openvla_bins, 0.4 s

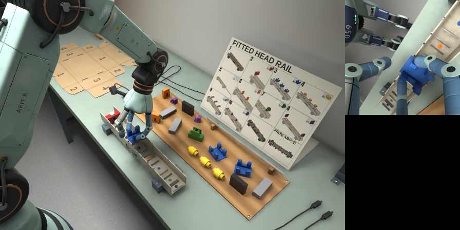R -136 56 894, -30 87 40, 69 -9 72, 44, tips 0 -29 147, 27 15 147, -27 14 147. Base. Camera 752, -2 -74 -67

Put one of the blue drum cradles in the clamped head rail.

130 132 136 130 128 129 53 128 128 128 126 128 128 129 129 128 128 128 128
